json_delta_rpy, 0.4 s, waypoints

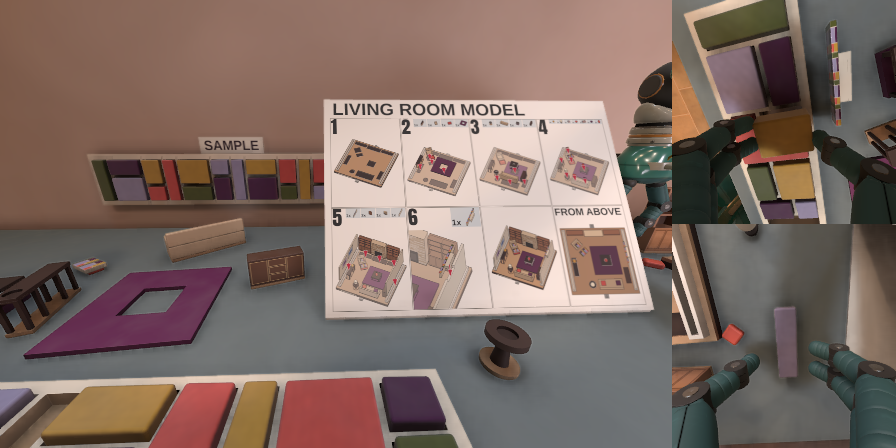R 528 -593 70, -1 -2 -100, 15 99 -2, 49, tips 0 -34 145, 12 33 146, -12 33 146. L 373 405 78, -9 1 -100, 93 -35 -9, 54, tips 0 36 145, 12 -38 147, -12 -32 146. Base. Camera 197 -14 227, 93 -14 -33, -15 -99 0

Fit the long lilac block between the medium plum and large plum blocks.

{"right": {"position": {"x": 0.6, "y": 5.4, "z": -36.5}, "rotation": {"roll": -0.1, "pitch": -0.5, "yaw": 0.0}, "grip": 0.28, "thumb": {"thumb_x": 0.0, "thumb_y": 8.1, "thumb_z": 0.1}, "index": {"index_x": 0.0, "index_y": -7.9, "index_z": 0.0}, "middle": {"middle_x": 0.0, "middle_y": -7.9, "middle_z": 0.0}}, "left": {"position": {"x": -6.2, "y": -5.1, "z": -20.6}, "rotation": {"roll": 0.5, "pitch": -0.1, "yaw": 0.5}, "grip": 0.31, "thumb": {"thumb_x": 0.0, "thumb_y": -15.8, "thumb_z": -3.0}, "index": {"index_x": 0.0, "index_y": 16.1, "index_z": -3.0}, "middle": {"middle_x": 0.0, "middle_y": 10.2, "middle_z": -2.0}}, "base": {"forward": -0.1, "left": 0.0, "turn_left": 0.0}}
